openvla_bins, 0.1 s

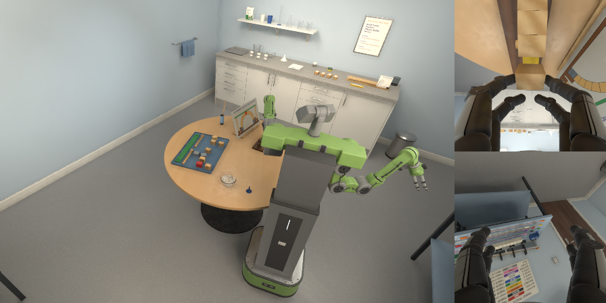R 1194 164 1523, 66 58 47, 34 -80 50, 126, tips 18 -74 147, 18 74 147, -18 74 147, -18 -74 147. L 384 -304 2221, 17 44 88, -88 -34 34, 40, tips 18 28 146, 18 -28 147, -18 -15 143, -18 16 143. Base. Camera 1332, 6 -79 -61

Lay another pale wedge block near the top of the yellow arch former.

128 128 128 128 128 128 255 128 128 128 128 128 128 128 128 128 128 128 128 128 129 129 128 128 128 51 128 130 128 128 125 128 128 125 128 128 131 128 128 128 128
